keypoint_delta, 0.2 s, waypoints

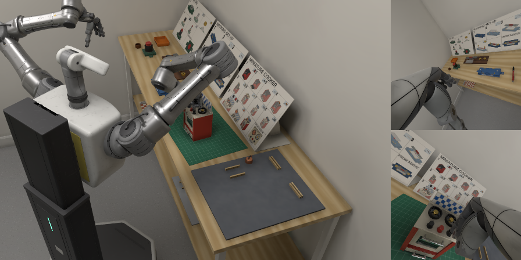R 23 979 1360, 17 98 4, 96 -18 22, 0, tips 22 48 87, 19 50 134, 6 47 80, -11 44 71. L -445 771 1610, 0 100 0, -30 0 -95, 104, tips 9 10 133, 25 -112 135, 6 -113 135, -11 -113 131. Base. Camera 1148, 2 63 78, 100 -3 0

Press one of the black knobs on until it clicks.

R500494498500500500500500500t500501500i500502501m500500501r500500500 L499499499499501501499501501 B500500500
